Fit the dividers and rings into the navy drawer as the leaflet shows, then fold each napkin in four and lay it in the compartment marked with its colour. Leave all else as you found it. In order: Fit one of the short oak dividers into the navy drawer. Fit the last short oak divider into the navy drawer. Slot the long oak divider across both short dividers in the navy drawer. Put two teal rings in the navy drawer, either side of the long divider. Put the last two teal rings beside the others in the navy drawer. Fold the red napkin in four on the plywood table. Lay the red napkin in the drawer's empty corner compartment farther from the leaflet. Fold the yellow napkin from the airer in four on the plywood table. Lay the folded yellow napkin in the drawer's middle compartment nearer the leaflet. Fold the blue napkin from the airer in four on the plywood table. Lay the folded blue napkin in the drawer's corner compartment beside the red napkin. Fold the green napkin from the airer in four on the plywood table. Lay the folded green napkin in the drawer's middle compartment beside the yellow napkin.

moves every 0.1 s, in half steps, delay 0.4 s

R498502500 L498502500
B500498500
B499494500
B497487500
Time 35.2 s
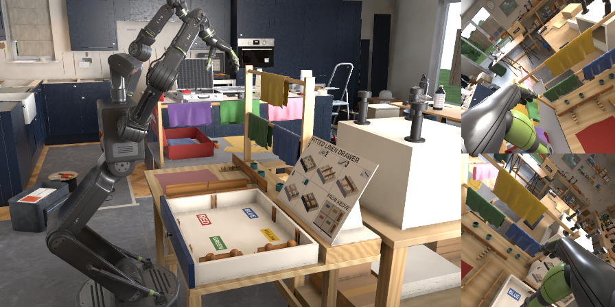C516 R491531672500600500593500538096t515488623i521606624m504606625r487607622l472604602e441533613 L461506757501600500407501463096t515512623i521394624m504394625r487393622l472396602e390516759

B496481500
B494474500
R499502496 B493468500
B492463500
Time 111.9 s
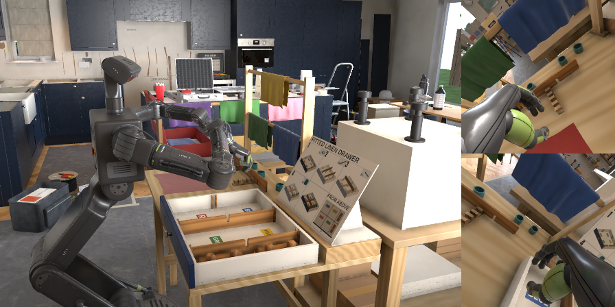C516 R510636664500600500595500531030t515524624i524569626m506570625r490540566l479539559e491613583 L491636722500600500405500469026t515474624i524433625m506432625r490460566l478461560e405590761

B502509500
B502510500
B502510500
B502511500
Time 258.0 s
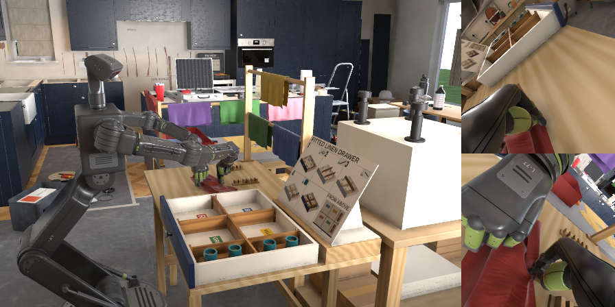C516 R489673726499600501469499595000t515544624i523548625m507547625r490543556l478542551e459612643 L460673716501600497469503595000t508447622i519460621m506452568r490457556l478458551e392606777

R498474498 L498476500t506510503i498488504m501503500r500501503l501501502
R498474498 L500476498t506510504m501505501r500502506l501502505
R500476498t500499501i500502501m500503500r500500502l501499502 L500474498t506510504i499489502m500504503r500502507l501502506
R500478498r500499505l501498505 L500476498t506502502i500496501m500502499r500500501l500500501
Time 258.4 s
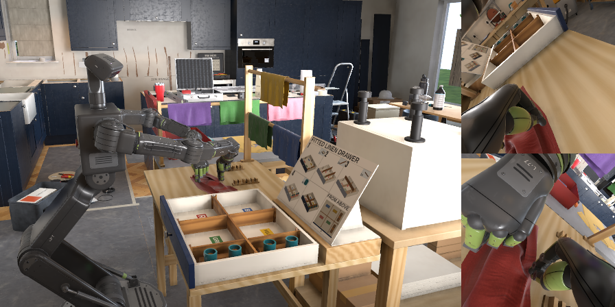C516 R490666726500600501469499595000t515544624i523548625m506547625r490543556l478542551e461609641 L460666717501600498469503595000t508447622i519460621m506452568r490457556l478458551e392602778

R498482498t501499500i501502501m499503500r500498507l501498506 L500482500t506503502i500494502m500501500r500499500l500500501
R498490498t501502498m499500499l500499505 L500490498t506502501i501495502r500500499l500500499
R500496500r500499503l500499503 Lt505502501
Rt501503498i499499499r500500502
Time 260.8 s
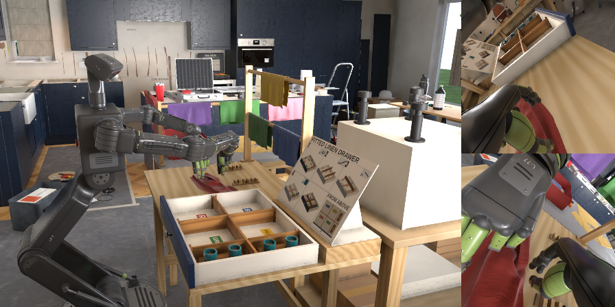C516 R491660725499600501476499597025t515526625i526566628m507567626r490541564l479539558e464606637 L461659718501600497459503591067t515493624i524412625m506409625r490460566l479461560e390599780

R511494480496528499500e510478470 L502494516500466500500t500499500i500501500r500500501l501500500
R511494480496528501500t500501500i499499500e509480477 L500494516500464500500t500496500i500503500m500503500r500499500
R514494482496528501500e508480483 L501496518502464500500t500502500i500499500m500501500r500500501
R514494482496528501500 L501496518502466502500
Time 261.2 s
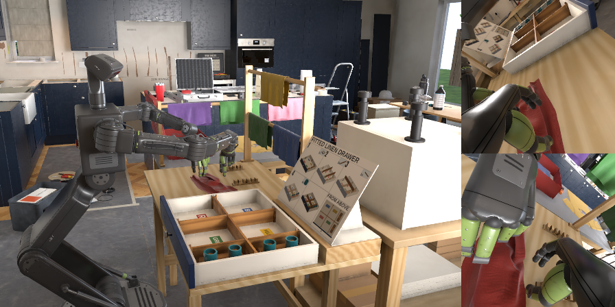C516 R493658721499600497495503600041t515518624i525575626m507574626r490541566l479539559e466603631 L461658722501600498439502579057t515488624i524418625m506415625r490460566l479461559e386594782

R512494482496528501500 L500494516500466502500
R514494482496528499500 L500494516500464500500
R511496480496526501500 L501496518500464500500
R510498482496526501500 L503498518500466502500
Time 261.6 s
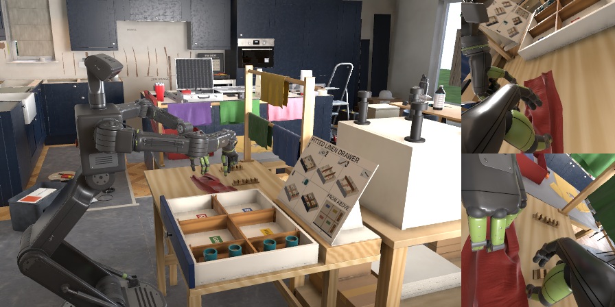C516 R496657717498600494516506599040t515519624i524574626m507574626r490540566l479539559e468599627 L462657726501600500421501561055t515488624i524418625m506418625r490460566l479461560e383590784

R510502482496526501500 L505500518500466502500
R508502483496524503500 L506504517502464500500
R506504483495522505500 L507506519502464500500
R506506483495522505500 L507504519500466500500
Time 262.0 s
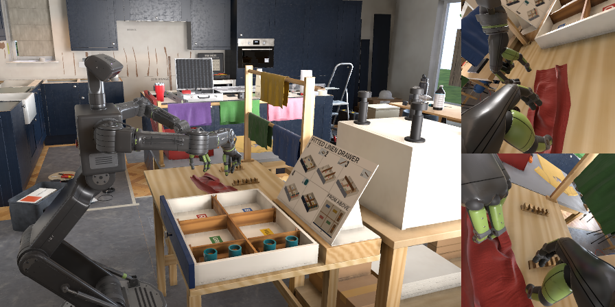C516 R499656713496600492538509592040t515519624i524574626m507574626r490540566l479539559e469596624 L463656730500600500406500535056t515488624i524418625m506417625r490460566l479461560e381590785

R506506483495522505500 L507504519500466500500e506502497
R506506483494522503500 L507506519500466500500e508498497
R506508483494522503500 L507506519500464500500
R506508483495522505500 L507506519502464500500
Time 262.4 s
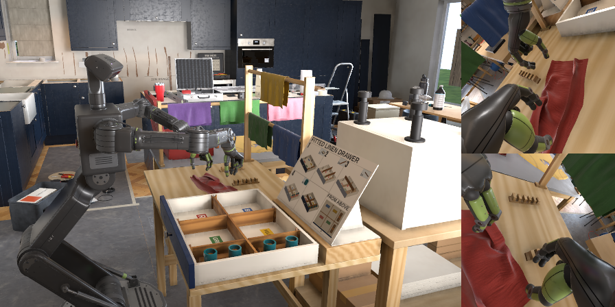C516 R501657710492599489551513585040t515519624i524574626m507574626r490540566l479539559e469594623 L464656734500600500401500513056t515488624i524418625m506417625r490460566l479461560e381591785

R506506483495522505500e501492504 L507504519502466500500
R506506483494522503500e498488502 L507504519500466500500
R504506483496520503500 L507504521500466502500
R506504485497522505500 L509504521502466500500
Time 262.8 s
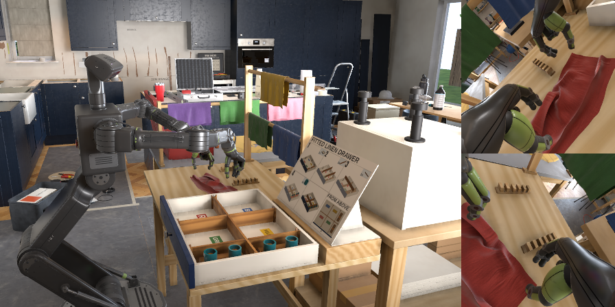C516 R502658706487598487564518575040t515519624i524574626m507574626r490540566l479539559e469593623 L466657739500600500401500486056t515488624i524418625m506417625r490460566l479461560e383592784

R506510483495520505500 L506510517500468500500
R504504487496516503500 L506502515500472500500
R503504490496514503500 L504502512500478502500
R503504490498510502500 L501504506502484500500
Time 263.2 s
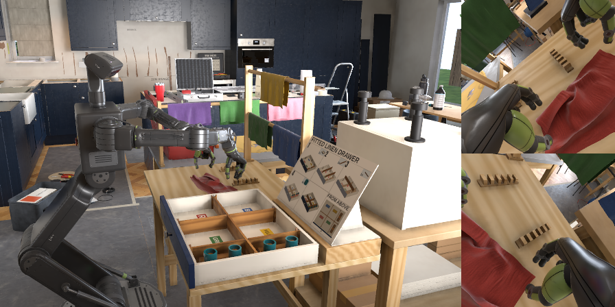C516 R504659703481597486576523561040t515519624i524574626m507574626r490540566l479539559e469592623 L468658744500600500409500459056t515488624i524418625m506417625r490460566l479461560e386593782

R501502494498506500500 L501502504502490500500
hold
L500500500
hold
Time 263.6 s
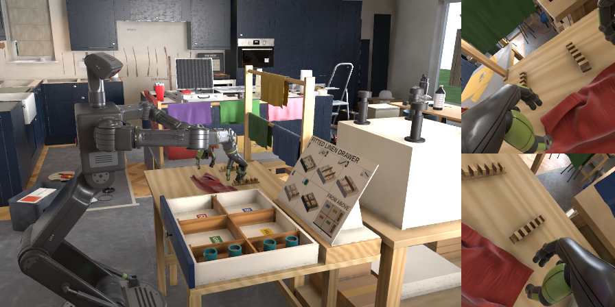C516 R505660701478597486580526554040t515519624i524574626m507574626r490540566l479539559e469592624 L469659746500600500416500446056t515488624i524418625m506417625r490460566l479461560e389594781

hold
R498508500498500502500 L502512498
R496516503499500504500 L504522497
R497522505497500507500 L508530497
R497524507495500507500 L508532497
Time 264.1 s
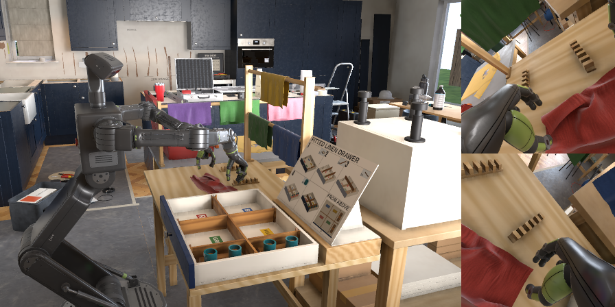C516 R505660701479597486581526553040t515519624i524574626m507574626r490540566l479539559e469592624 L469659747500600500416500445056t515488624i524418625m506417625r490460566l479461560e389594780

R497526507495500507500 L507534495
R497526505497500507500 L508534497
R496526503 L504532497
R498524500 L500526498
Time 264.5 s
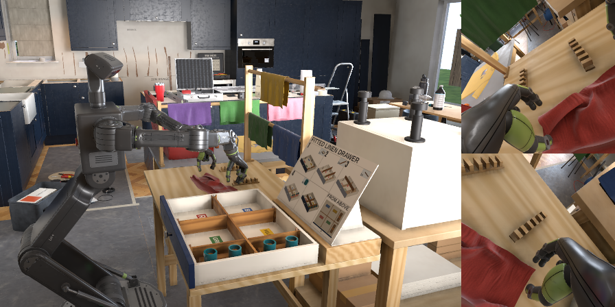C516 R504664702474595483580531552040t515519624i524574626m507574626r490540566l479539559e468595628 L471664746500600500416500445056t515488624i524418625m506417625r490460566l479461560e391597779

R500520498 L498518498
R500514498 L498512498
L500506498
hold
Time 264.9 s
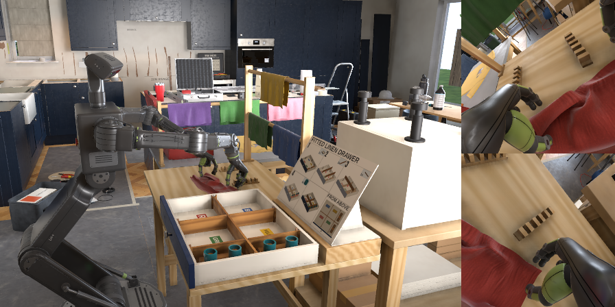C516 R504668702471594481578534552040t515519624i524574626m507574626r490540566l479539559e467598631 L472670746500600500416500445056t515488624i524418625m506417625r490460566l479461560e392601778

hold
hold
hold
R498502498t500505500i500494500m500494500 L502502502t500495500i500505500m500505500
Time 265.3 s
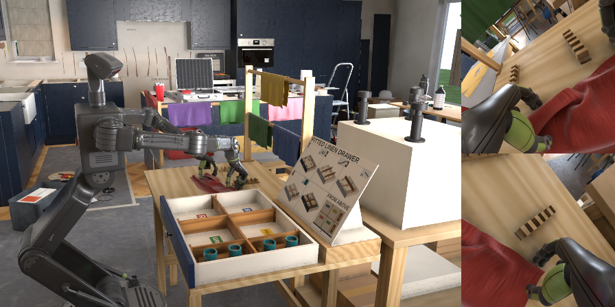C516 R504671702472594481579534552040t515519624i524574626m507574626r490540566l479539559e466599631 L472672746500600500416500445056t515488624i524418625m506417625r490460566l479461560e392602777

L507502505
R498504498i500494500m500494500 L509500505t500495500i500505500m500505500
R498504498t500504500i500493499m500494499 L509500505t500496500i500505500m500505500
R498504498t500504500i500494500m500494500 L507498505t500496500m500505500e504490499
R498504498t500504500i500494500m500494500 L505496503t500496500i500505500m500505500
Rt500504500i500495500m500495500 L504494501t500496500i500504500m500505500
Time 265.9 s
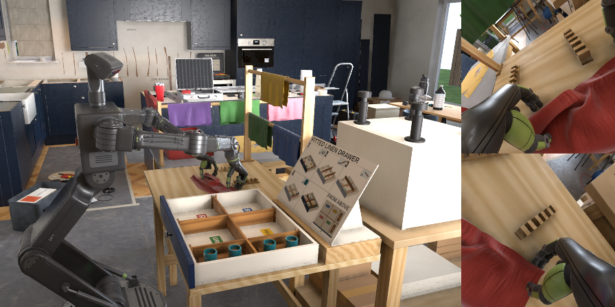C516 R504671702472594482579534552029t515524624i524567626m507568626r490540566l479539559e466599631 L474672747500600500416500445046t515484624i524423625m506423625r490460566l479461560e393602777

R498502498t500504500i500494500m500494500 L502492502t500496500i500504500m500505500
R498502498t500505500i500494500m500494500 L500490502t500496500i500504500m500505500
R498504498t500505500i500494500m500494500 L500490500t500495500i500504500m500505500
R498504498t499505500i500494500m500494500 L500490500t500495500i500504500m500505500
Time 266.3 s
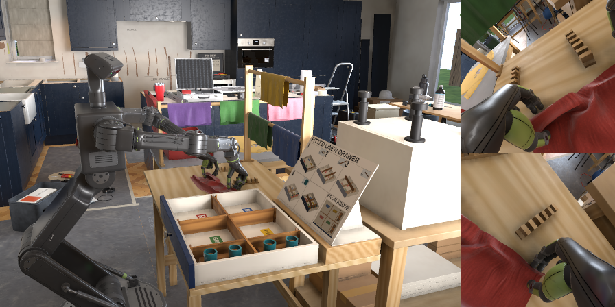C516 R504672702472594482579534552017t515528624i524560626m507560625r490540566l479539559e466599631 L475671748500600500416500445035t515479625i524429625m506429625r490460566l479461560e394600777

R498504498t499505500i500494500m500494500 L500490498t500495500i500504500m500505500
Rt500505500i500493499m500494500 L498492498t500495500i500504500m500505500
R496504499t500505500m500495499 L498494498t500495500i500504500m500505500
Rt500507500 L498494498t499495500i500504500m500505500
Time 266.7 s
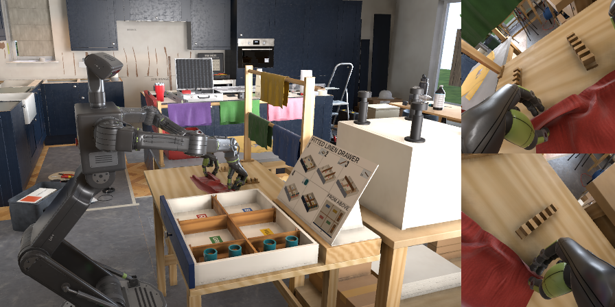C516 R503672702472594482579534552004t515534624i524553626m507553626r490540566l479539559e466600631 L475669748500600500416500445024t515473625i524434625m506436625r490460566l479461560e393600777

Rt500504499i499499500 L498496498t499495500i500504500m500505500
Rt502517494i497493497m498491495r500500499l500500499 L498498498t500495500i500505500m500505500
Rt503529487i495487494m497485491r500500497l500500497 L496498499t500495500i500505500m500505500
Rt505536482i495485492m497481489l501500497 L495500497t500495500i500505500m500505500
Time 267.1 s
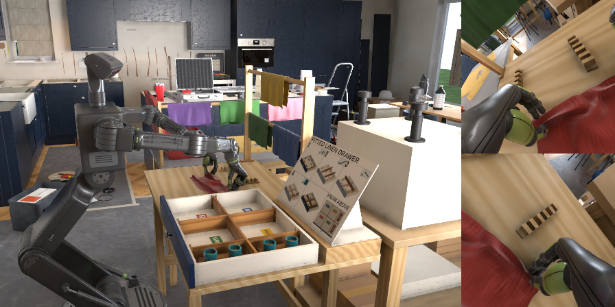C516 R503672702472594482579534552000t515536626i524548625m507550626r490540566l479539559e466600631 L475667748500600500416500445013t515468625i524438625m506441625r490460566l479461560e393599777

Rr500500497 Lt500495500i500505500m500506500
Rm497482489r500500497l501501498 Lt500494500i500505500m500506500
Rt505530484l500500498 Lt500494500i500505500
Rr500500497l500500498 Lt500494499i500505499
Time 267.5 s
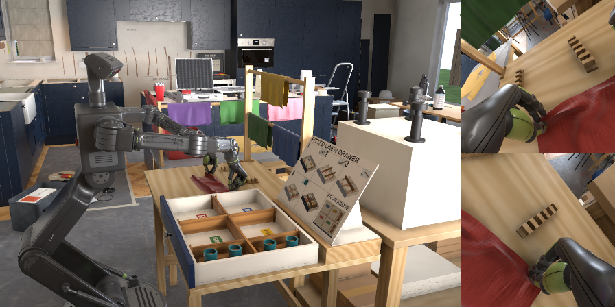C516 R503672702472594482579534552000t515538625i522544623m507549626r490540563l479539557e466600631 L475667748500600500416500445001t515462625i524444625m506447626r490460566l479461560e393599777

Rl500500498 Lt500494499
Rr500501497l500501498 Lt501484494i498506497m499509495r500500498l500500499
Rl500501498 Lt503472487i496511495m498515491r500500497l500500497
Lt504465481i495515493m497519488r500500497
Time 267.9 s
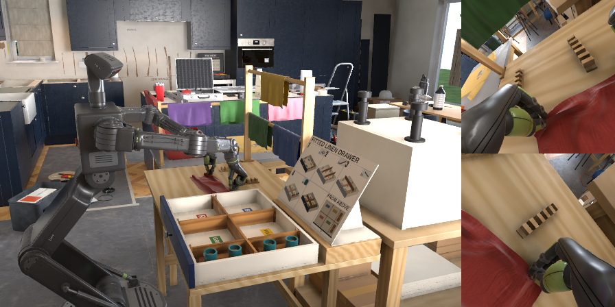C516 R503673702472594482579534552000t515543624i523547624m506544624r490540560l479539555e466600631 L475667747500600500416500445000t515459626i524449626m507450627r490460566l479461560e393599777

Rr500501499l500501499 Lr500500497l501500497
Rl500501499 Li495516492r500500497l501500497
Rr499501499 Li498519491r500500497
R498496498500500498500r499501499l500501499 L498498498r500500497l500500498
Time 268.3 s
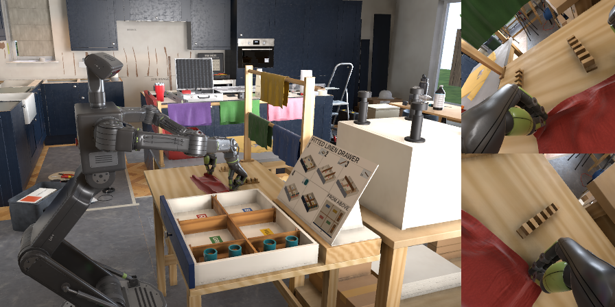C516 R503673702472594482579534552000t515543624i523547624m506544624r490541558l479540552e466600631 L475667747500600500416500445000t515454624i524450625m506452626r490460564l479461557e393599777

R497488496503500495500 L500492500i494515493m498515490r500499497l500500498
R497482496505500491500r500501499 L500488500
R495482497507500491500 L500490500m498515490r500499498l500499498
R495482497505500491500 L500490500t503471484i493512494
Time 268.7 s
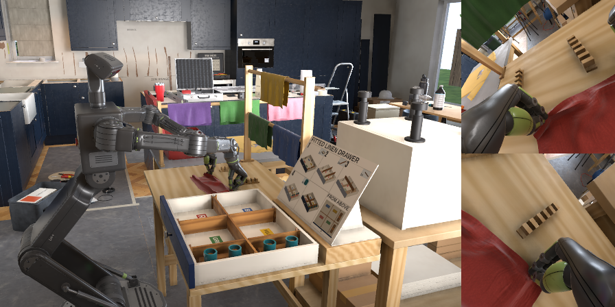C516 R503672702472594481579534552000t515543624i523547625m506544624r490542556l478542551e467600630 L475667747500600500416500445000t516453624i524450625m506454625r490460560l479461554e393599777

R495484495505500493500e505480479 L500490500r499499498l500499499
R493484497505500493500 L500490500t499505501i497497501m500496500r499498500l500499500
R495484497505500493500 L500492500r500500504l500500503
R496490499503500495500t503520491i497492496m499496495 L500494500t499502500i497500500m500498499r500501506l500501505
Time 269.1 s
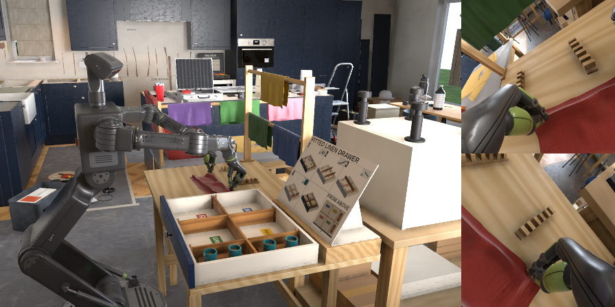C516 R503668702478596485581527553000t515543624i523547625m506544624r490543556l478542551e468597625 L475664748500600500416500445000t516452623i526453624m506454625r490459557l479460552e393597778

Rr500500501l501499501 Lt501486494i497509496m500506496r500499500l500499500
Rt502517492i498494497m499498497r500501499l500500499 L500500498t501488495i498508497m499505497r500499497l501499498
R500500498t501512494i500494497m500499498r500501498l500501498 Lt501496498i499504498m499501499r500499497
Rt500503498i501498499m501502501l500501498 Lt500502500i499501500m499499501r500499497l500499498
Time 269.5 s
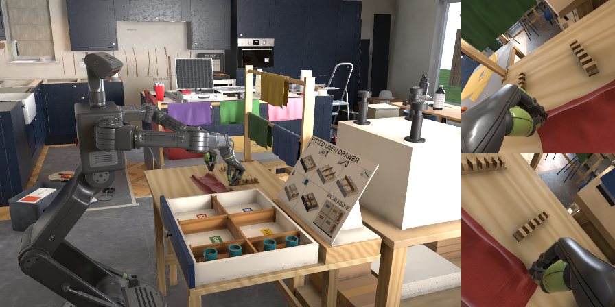C516 R502665701482598488582521554000t515543623i523548625m506544624r490543556l478542551e469594622 L475663748500600500416500445000t516454623i524448626m506451625r490459561l478460554e393596778

Rt500498500i501500500m501503502l501500500 Lt500501500r500499500l499500500
R498502498502502498500t499497500i500501500m500503501r500500501l500499501 L498502500500502500500t500501500i499501500m499498501r500500501l500500501
R495504497505508491500t499492501i501507502m499508502r500499502l500499503 L498506502500508500500t500509501i501494501m500491502
R491506493506514487500t499483502i501516502m500518503r500498505l501498506 L499510506500514500500t500523502i502483502m499483502r500502506l501502505
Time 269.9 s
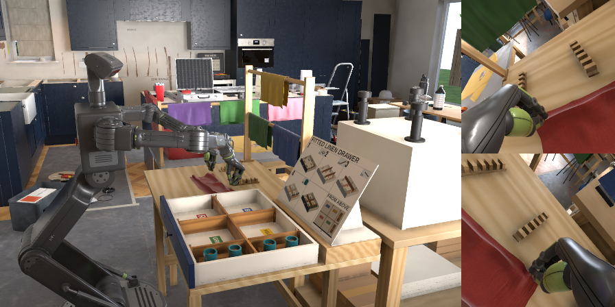C516 R502665701482598489582521554000t515544622i525550625m505548624r490543554l478543549e469594622 L475662748500600500416500445000t516454623i525448626m505451625r490457557l478458552e393596778

R489508492508516487500t499479501i501523502m501519501r500497509l501497506 L499514508500516498500t500531501i501477500m500474501r500501504l500501503
R491508493508514487500t500484500i500516500m501517499r500498506l501498506 L499514508500514498500t500523500i499481499m501482499l500501505
R493510493506512487500i498509499m501510499l500499504 L501514506500512500500t500511499i498488498m501487499r500500502l501501503
R491512493504510487500i498502498r500500502 L501516504500510500500i498495499l501501503
